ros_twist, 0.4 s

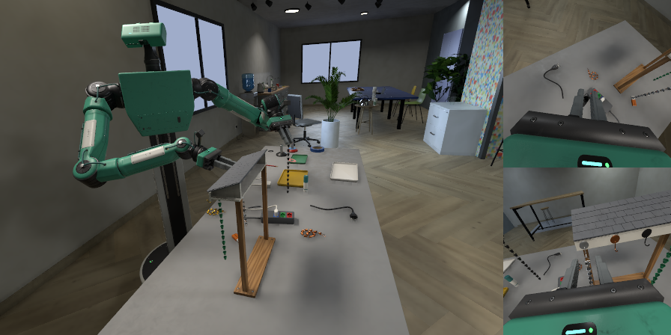R 621 169 1099, 68 68 -28, 71 -70 1, 32. L 527 479 1128, 67 4 -74, 6 -100 0, 14. Base. Camera 1486 -134 1433, -86 38 -35, 42 91 -5

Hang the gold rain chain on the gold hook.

right_twist: {linear: {x: -0.060, y: -0.069, z: 0.000}, angular: {x: 0.00, y: 0.00, z: 0.00}}
right_gripper: {position: 0.032}
left_twist: {linear: {x: 0.000, y: -0.001, z: 0.001}, angular: {x: 0.00, y: 0.00, z: 0.00}}
left_gripper: {position: 0.008}
cmd_vel: {linear: {x: 0.000, y: 0.000}, angular: {z: 0.000}}
